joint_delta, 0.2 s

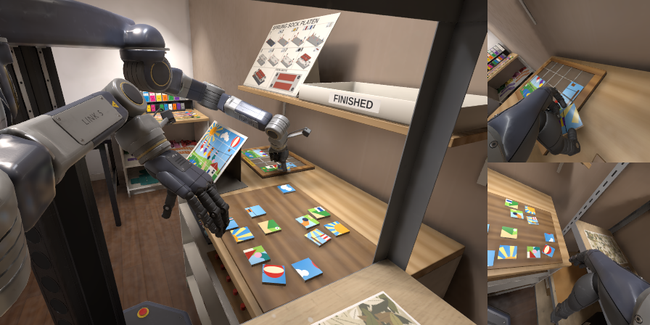R joints 32 77 -95 136 40 -103 98, 343 -80 174, 0 0 -100, 100 0 0, 96, tips 15 -12 123, 21 106 124, 4 106 125, -13 107 122, -28 104 102. L joints 71 70 -104 80 35 -85 127, 456 517 36, 16 3 -99, 21 -98 0, 28, tips 16 -18 107, 16 -78 108, 6 -45 64, -10 -42 57, -22 -42 52. Torso joints 624. Base. Camera 535 -444 458, -23 89 -39, 97 26 1

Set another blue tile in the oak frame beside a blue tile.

R499501503500502499499500 L522506521420517518485485t500496499i501505499m500500500r500500500l500500500 T499 B500500500
